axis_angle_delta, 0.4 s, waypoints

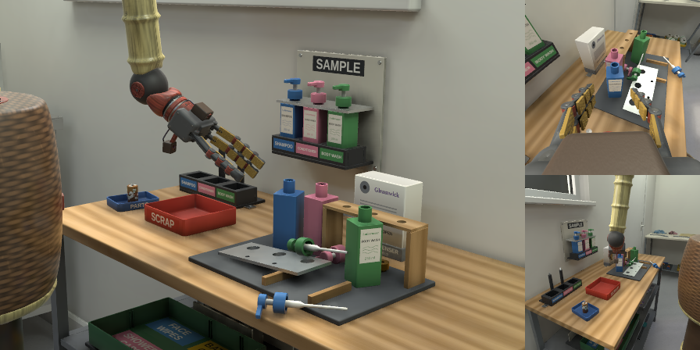R 593 53 160, 51 -64 -57, -78 -63 2, 74. Base. Camera -69 -1326 517, 44 87 -23, 89 -45 1

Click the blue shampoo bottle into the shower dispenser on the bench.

position: 4.0 -6.3 -3.8; rotation: 0.58 -0.47 0.66 1.6
base: 0.0 0.0 0.0
